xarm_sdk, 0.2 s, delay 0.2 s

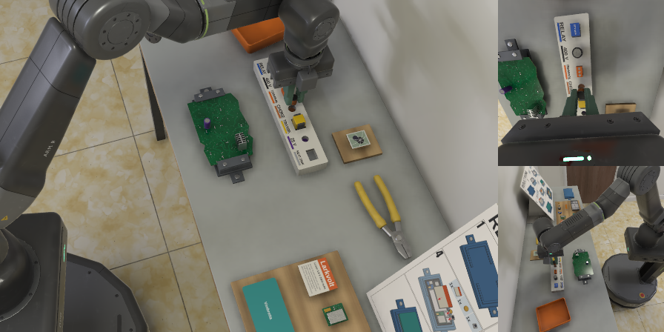R 626 290 66, -3 0 -100, 97 22 -3, 13. Camera 446 -437 1091, 7 49 -87, 100 -9 3
arm.set_servo_cartesian([626.4, 290.0, 65.8, -178.2, -0.4, 102.8])
arm.set_gripper_position(100)

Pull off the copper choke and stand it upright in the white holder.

arm.set_servo_cartesian([626.3, 290.5, 54.0, -178.2, -0.3, 102.8])
arm.set_gripper_position(0)
